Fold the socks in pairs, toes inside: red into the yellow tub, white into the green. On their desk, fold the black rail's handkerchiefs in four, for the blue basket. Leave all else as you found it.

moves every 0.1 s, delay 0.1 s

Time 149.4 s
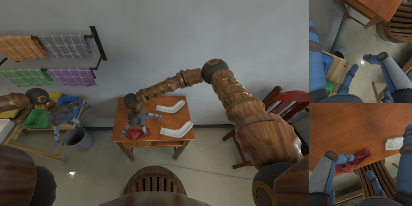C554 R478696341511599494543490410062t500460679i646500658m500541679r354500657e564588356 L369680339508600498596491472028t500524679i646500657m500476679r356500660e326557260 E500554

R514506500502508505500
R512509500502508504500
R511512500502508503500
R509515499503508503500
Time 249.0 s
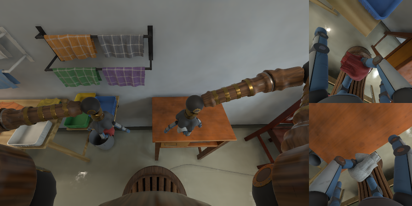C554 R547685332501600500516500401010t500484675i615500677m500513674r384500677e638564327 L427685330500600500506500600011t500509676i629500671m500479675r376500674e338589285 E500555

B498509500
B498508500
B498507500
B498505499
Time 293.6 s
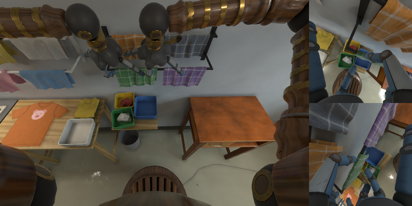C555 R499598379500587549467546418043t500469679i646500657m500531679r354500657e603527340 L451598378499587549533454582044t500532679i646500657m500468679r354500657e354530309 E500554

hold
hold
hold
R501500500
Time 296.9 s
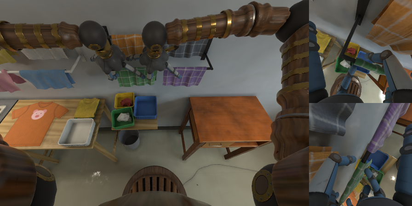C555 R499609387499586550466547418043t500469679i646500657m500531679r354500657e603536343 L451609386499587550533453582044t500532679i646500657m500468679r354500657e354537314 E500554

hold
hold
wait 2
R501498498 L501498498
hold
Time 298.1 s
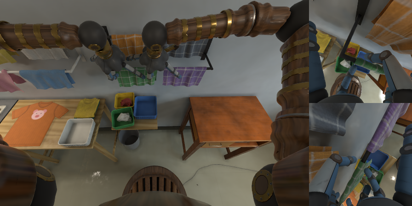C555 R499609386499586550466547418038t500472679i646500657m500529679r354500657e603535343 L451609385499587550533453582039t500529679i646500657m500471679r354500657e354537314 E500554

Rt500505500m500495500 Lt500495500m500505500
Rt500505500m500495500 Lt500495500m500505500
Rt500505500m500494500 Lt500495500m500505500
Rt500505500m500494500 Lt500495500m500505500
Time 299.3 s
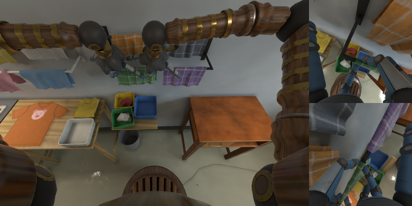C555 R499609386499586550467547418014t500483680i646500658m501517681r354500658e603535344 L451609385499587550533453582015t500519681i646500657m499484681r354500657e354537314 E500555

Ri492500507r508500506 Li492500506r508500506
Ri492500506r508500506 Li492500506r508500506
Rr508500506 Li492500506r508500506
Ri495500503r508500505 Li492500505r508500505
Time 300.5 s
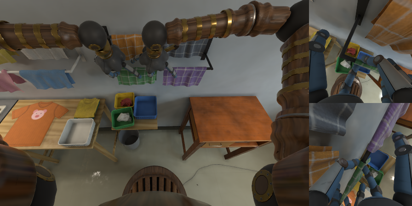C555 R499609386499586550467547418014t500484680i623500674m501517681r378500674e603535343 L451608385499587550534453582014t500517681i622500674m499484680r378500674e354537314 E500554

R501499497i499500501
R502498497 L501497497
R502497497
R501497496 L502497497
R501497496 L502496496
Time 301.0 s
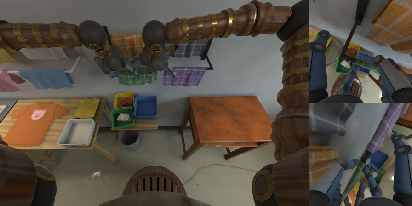C555 R499608386499586550467547418014t500484681i621500675m501517681r379500675e603535343 L451608385499587550534453582014t500517681i621500674m498484680r378500674e354537313 E500554

R501496496
L501496496
R501496496 L501496496
Re498497500
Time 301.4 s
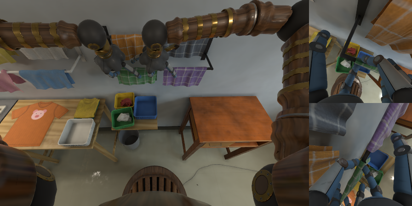C555 R499608385499587550467547418014t500484681i621500675m502517681r379500675e603535343 L451607384499587550534453582014t500517681i621500674m498484680r378500674e354536313 E500554

R501497497 L502497497
R501497497
L501499498m502509495
R501498498 L501500499
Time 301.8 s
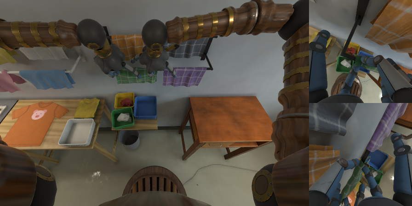C555 R499607385499586550467547418013t500484681i621500675m502516680r379500675e603534343 L451607384499587550534453582008t500514680i621500674m498487679r378500674e354536313 E500554

L501500499
R501500499
R501500499 L501500499t500496498
L501499499
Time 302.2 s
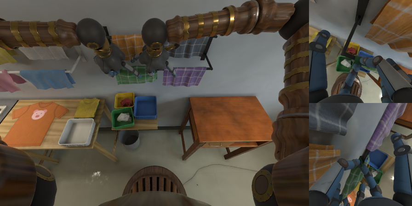C554 R499606385499586550467547418007t500485680i621500675m502512678r379500675e603533343 L451606384499587550534453582002t500511678i621500674m499490677r378500674e354536313 E500555

R501501499
R501500499 L501499499
R501500499
R501500499 L501498498
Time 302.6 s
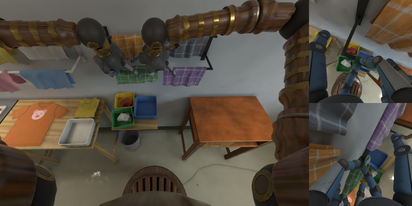C554 R499606385499586550467547418003t500488679i621500675m501511677r379500675e603533343 L451606384499587550534453582001t500511678i621500674m499490677r378500674e354535313 E500554

hold
R501499499
L501499498
R501499499 L501498498
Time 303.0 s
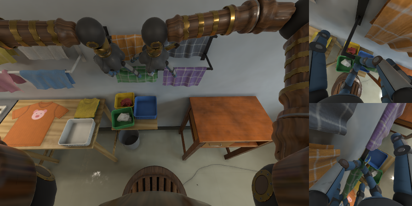C555 R499606384499586550467547418002t500489678i621500675m501510677r379500675e603533343 L451606384499587550534453582001t500510678i621500674m500490677r378500674e354535313 E500554

R502498498 L501497498
R502497498 L501497498
R501497498 L501497497
R501496497 L501496497
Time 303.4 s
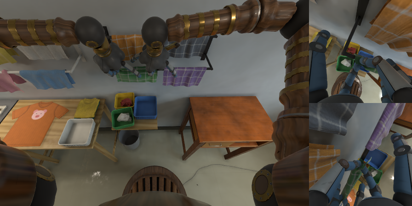C555 R499605384499587550466547418001t500489678i621500675m501510677r379500675e603533342 L451605383499587550534453582000t500510677i621500674m500490677r378500674e354535312 E500554

R501495497500500499500 L501495497
R501495497 L501495496
R500496497 L501496496
R501497497 L501497497
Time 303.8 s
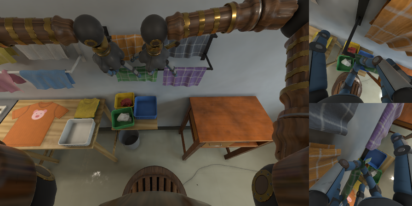C555 R499604383500587550467547418000t500490678i621500675m500509677r379500675e603531342 L451603382499587550534453582000t500510677i621500674m500490677r378500674e354534312 E500554

hold
hold
hold
hold
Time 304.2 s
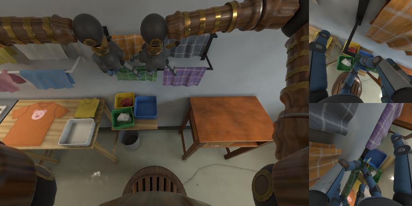C555 R499603383500587550467547418000t500490678i621500675m500509677r379500675e603531342 L451603382499587550534453582000t500510677i621500674m500490677r378500674e354533311 E500555

L501499499
hold
hold
hold
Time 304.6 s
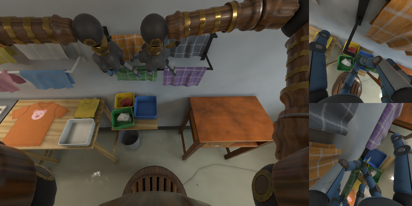C555 R499603383500587550467547418000t500490678i621500675m500509677r379500675e603531342 L451603382499587550534453582000t500510677i621500674m500490677r378500674e354533311 E500554

hold
hold
hold
hold
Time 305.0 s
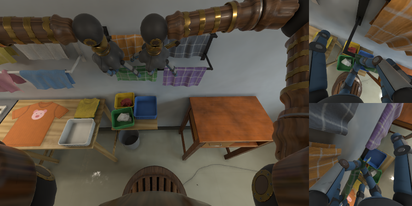C555 R499603383500587550467547418000t500490678i621500675m500509677r379500675e603531342 L451603382499587550534453582000t500510677i621500674m500490677r378500674e354533311 E500554

hold
R501491490499500501500 L501491491499500499500
R501483481497500501500t500506497i498500500m500492496r501500501 L502483482498500499500t500495497i499500501m500507496r502500501
R502480475496500500500i497500501m500491495r503500501 L502480477497500500500i497500501m500508495r504500502
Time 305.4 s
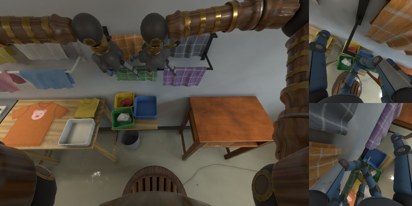C555 R499602381499587549467546418000t500490678i621500675m500509677r379500675e603531341 L451602380500587549534454582000t500510677i621500674m500490677r378500674e353533310 E500555

R502481473496500500500t500506496i496500501r504500502e500488495 L501482475496500500500t500494497i496500502r504500502
R502483471495501500500i497500501 L501483472494500500500i496500502r504500502
R502485470493501500500r502500501 L502485470493500500500
R504490472493500500500i499500501r502500501 L505490472494499500500r502500501
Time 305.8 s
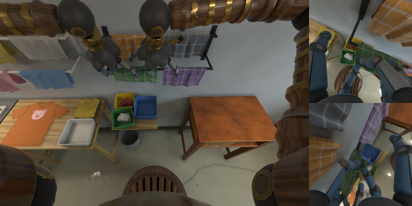C554 R499594370499590544466541416000t500490678i617500676m500509677r382500676e604525340 L451594370500590544534459585000t500509677i618500676m500490677r382500676e352528306 E500555

R510497475494500500500 L510496475494499500500i499500500
R523505479495500500500e521504491 L523504479495500500500
R534511483 L535509483497500500500r501500500e523506534
R539513489498500500500 L540512489498500500500e528519544
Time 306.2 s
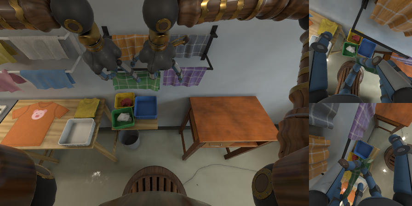C554 R504592359499593536466534412000t500490678i616500677m500509677r384500677e609525337 L456592359500593537533465588000t500509677i616500677m500490677r384500677e356524308 E500554

R538514494 L538514495e530515540
R536516498 L536516498e532505534
R535517499501500499500 L535517498e535501531
R535518498 L536518498501501500500e536504531
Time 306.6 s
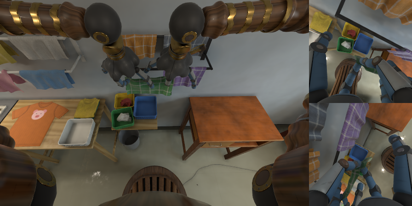C555 R519599356499594535466532412000t500490678i616500677m500509677r384500677e624530329 L471599356500594535533467589000t500509677i616500677m500490677r385500677e368528324 E500555

R536520498501500500500 L536519498502501500500
R537522500501500500500 L536521499
R537523500 L537523500
R537524500501500500500 L537524501501500500500
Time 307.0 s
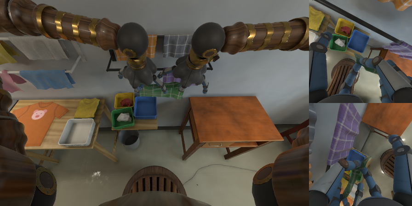C554 R535608356499593537466534412000t500490678i616500677m500509677r384500677e639538318 L487608356500593536534466588000t500509677i616500677m500490677r385500677e385530337 E500554

R537524500 L537524500502500499500
R536525500502501499500e528519467 L537524500502500499500
R536526500e525517466 L536525500
R535526500e525520464 L535526500502500499500
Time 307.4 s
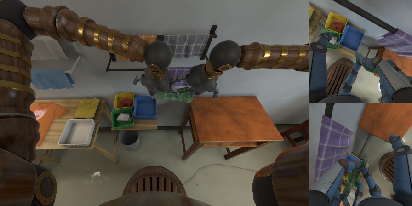C555 R552619357499593538466535413000t500490678i616500677m500509677r384500677e652548304 L504619357499593538533464587000t500509677i616500677m500490677r385500677e403535348 E500554

R535526500501500500500e524521461 L535526500
R535526500502500500500 L535526501
R535526500 L534526501501501500500
R534526501 L533526500502501500500
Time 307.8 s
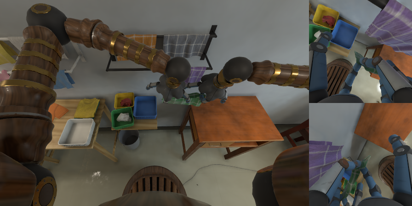C555 R568631357499592539466537413000t500490678i616500677m500509677r384500677e662557286 L520631358499592539533463587000t500509677i616500677m500490677r385500677e421543354 E500554

R533525500501500500500 L533525499
R532525499502500499500 L532525500
R531525500 L532525500501500499500
R531525500 L531525500
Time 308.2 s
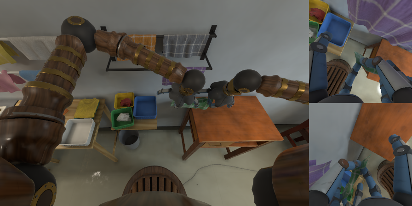C554 R582643358499591541467538414000t500490678i616500677m500509677r384500677e667564270 L535642358499591541534462586000t500509677i616500677m500490677r385500677e438551357 E500554

R530524500501501500500 L530525500501500499500
R529524500 L529525500
R529525499501500500500 L529524499501501499500
R528524499 L528523499
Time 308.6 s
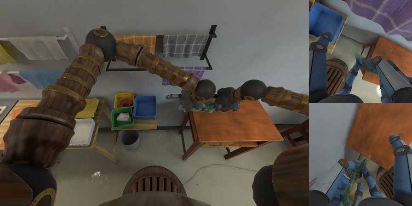C554 R596655359499591542466539414000t500490678i616500677m500509677r384500677e669570258 L548654359499591541533461586000t500509677i616500677m500490677r385500677e453560356 E500554

R527523500 L527523500501500499500
R526523500501500500500 L526523500
R525523500 L525523500501500499500
R524522499 L523523500
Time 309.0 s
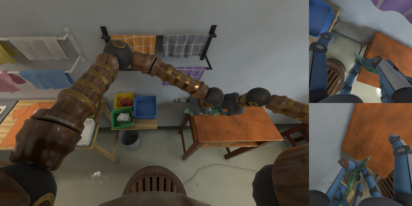C554 R608666359499591542466539415000t500490678i616500677m500509677r384500677e669574249 L561665359499591542533461586000t500509677i616500677m500490677r385500677e465568354 E500555

R523521499501501499500 L523521500501501499500
R522521500 L522520499501501499500
R520520500501500500500 L521520499
R520519499 L519520500501500499500
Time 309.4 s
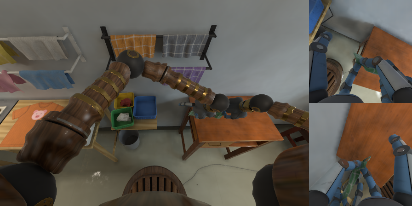C554 R619676359499590543466540415000t500490678i616500677m500509677r384500677e669577244 L572675359499590543534460585000t500509677i616500677m500490677r385500677e476576350 E500554

R518517499 L517517500
R510510499 L510510499
R502502500
hold
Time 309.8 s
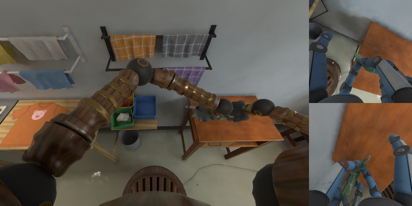C554 R626684359499590543466541415000t500490678i616500677m500509677r384500677e668580242 L579682360499590543533459585000t500509677i616500677m500490677r385500677e483581346 E500555

R498498499
L499499499501500500500
hold
R499499499
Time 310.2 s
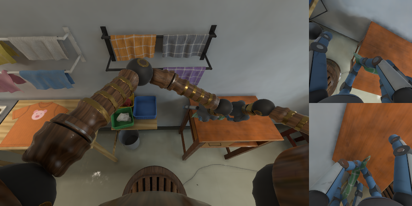C554 R627683359499590543466541415000t500490678i616500677m500509677r384500677e669580242 L579682360500590544533459585000t500509677i616500677m500490677r385500677e483581346 E500554

R498499499
hold
hold
hold
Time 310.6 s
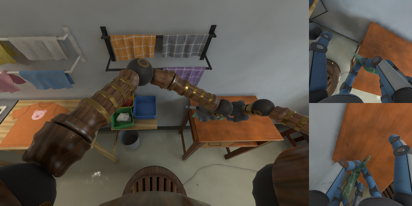C554 R626683359499590543466541415000t500490678i616500677m500509677r384500677e669580242 L579682360500590544533458585000t500509677i616500677m500490677r385500677e483581346 E500554

hold
hold
R499504498501500500500 L499506497
R499510497502500500500 L498513495
R499513494502500499500 L497516493501500500500
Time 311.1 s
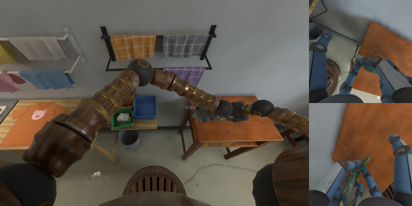C554 R626685359499590544466541416000t500490678i616500677m500509677r384500677e669581242 L579684359500590544533458585000t500509677i616500677m500490677r385500677e483582346 E500554

R500513492 L498514491
R499513490501500500500 L498514489501500500500
R499513488501500500500 L498514487
R500513484 L499514483501500500500
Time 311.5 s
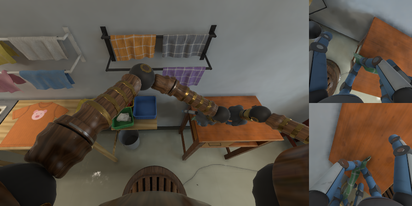C554 R626691356499589546466543416000t500489678i616500677m500509677r384500677e667586238 L578691356499589545533457584000t500509677i616500677m500490677r385500677e485586344 E500554

R500513481501500500500e496512481 L500512481
R499512479e496510479 L500512479
R499511478501500500500e498501485 L499512478501500500500
R499511478501500500500e501491490 L499511478502500500500
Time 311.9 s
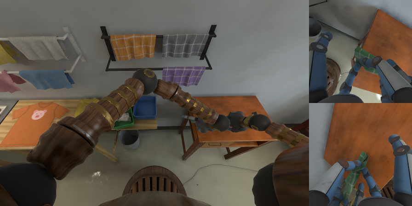C554 R626697348499588547466544417000t500489678i616500677m500509677r384500677e666591230 L578697347499589546533457584000t500509677i616500677m500490677r385500677e488590342 E500554

R500511478502500500500e501489492 L499510478
R500510478e501489492 L500510477501500500500
R499510477501500500500e501490492 L499510477502500500500
R499509477501500500500e501490493 L499508478
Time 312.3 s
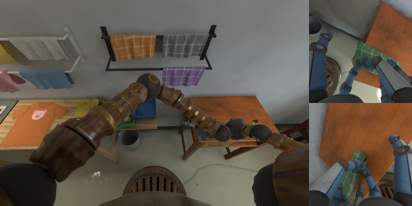C554 R627702339499587549466546418000t500489678i616500677m500509677r384500677e665587224 L578702338499588548533455583000t500509677i616500677m500490677r385500677e491594339 E500554

R499508478501500500500e500492493 L499508478501500500500
R500507479501500500500e499494490 L500507479501500500500
R500506479501500500500e500491492 L500506479502500500500
R499505480501500500500e502487497 L499505481
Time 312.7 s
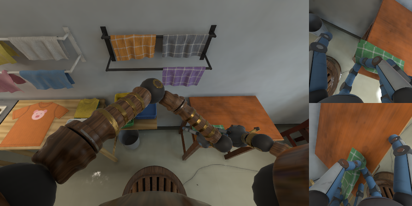C554 R627706330500586551466548419000t500489678i616500677m500509677r384500677e665584219 L579706329499587550533453582000t500509677i616500677m500490677r385500677e495597336 E500554

R499505482502500500500e502488500 L499505481501500500500
R499506483e502490501 L499506483502500500500
R500505485501500500500e501493501 L499506485
R499503491e501496502 L500503491
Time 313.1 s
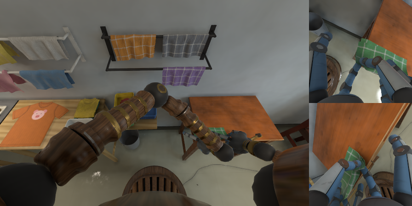C554 R627709322500585553466549420000t500489678i616500677m500509677r384500677e665580218 L578708322499585552533451580000t500509677i616500677m500490677r385500677e499600332 E500555

Re501498503 Lm500509495
hold
hold
hold
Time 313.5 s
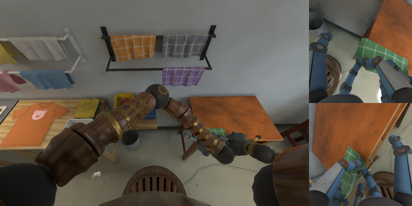C554 R626710321499585553466550420000t500489678i616500677m500509677r384500677e665579218 L579709321499585552533451580000t500509677i616500677m500490677r385500677e500601331 E500554

L499499499
L498499499
L497499499
hold
hold
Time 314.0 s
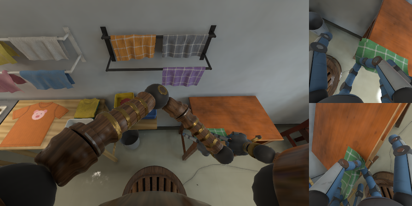C554 R626710321499585553466550420000t500489678i616500677m500509677r384500677e665579218 L578709321499585552533451580000t500509677i616500677m500490677r385500677e499601331 E500555

hold
R499499499501500500500t500504497i502500499m500494496r498500499 Lt500497498i503500499m500506496r497500499
Rt500493500i514500493m500506500r486500492 Lt500507500i514500493m500495499r486500493
Rt500484501i524500486m500520502r478500487 Lt500516501i521500488m500483502r478500488
Rt500483501i522500486m500525503 Lt500517501i526500483m500478503r483500490
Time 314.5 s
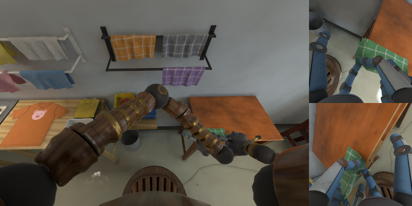C554 R626710321499584554466550420004t500487677i624500673m500510676r377500674e665580217 L578709321499585552533451580004t500512677i624500673m500489676r377500674e499601332 E500554

Rt500483501i517500487r484500489 Lt500516502i517500488r485500489
Rr489500491 Lt500509501i510500492r490500492
Lr491500492
Rr497500497
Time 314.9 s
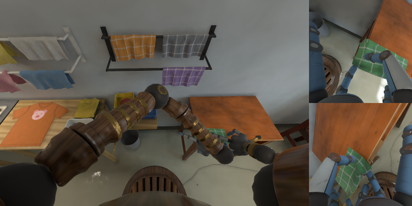C554 R626710321499584554466550420046t500467678i644500659m500533679r357500660e665580217 L578709321499585552533451580043t500531679i645500659m500469679r357500660e499601331 E500554

Ri501500499r495500496 Li502500498
Lr495500496
R500493497498499499500r497500497 L500494497r495500496
R501484494494499499500 L501485493498501499500
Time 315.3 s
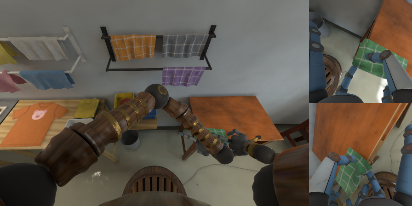C554 R626710321499585553466550420048t500466679i646500658m500534679r354500657e665580217 L578709320499585552533451580044t500532679i644500659m500468679r358500661e499601332 E500554

R500476495492500500500 L499477492497501499500
R498473499492500500500 L494473494496500500500
R498472503492500500500 L490471496496499500500
R497472504492500500500 L487468498497500500500
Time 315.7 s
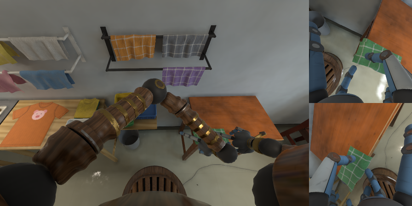C554 R627700320500590544467541415048t500466679i646500658m500534679r354500657e668564228 L577699318500588548534454582044t500532679i644500659m500468679r354500658e497596335 E500554

R496476505494500499500 L483467498497500500500e486479515
R496482504495502499500 L482467500497500500500
R495487503497504499500 L481468501497500501500
R495489503499505498500 L479468503498499501500
